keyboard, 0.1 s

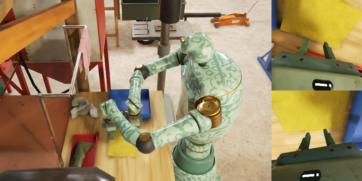R -12 1171 985, -1 100 3, -16 -4 99, 45. L -135 1171 955, -1 100 3, 16 3 -99, 48. Base. Camera 1235, 0 66 75, 100 0 0

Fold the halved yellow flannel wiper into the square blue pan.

R> a3 f3 s4 k1 e3 z2 L> a1 f4 w5 k1 e3
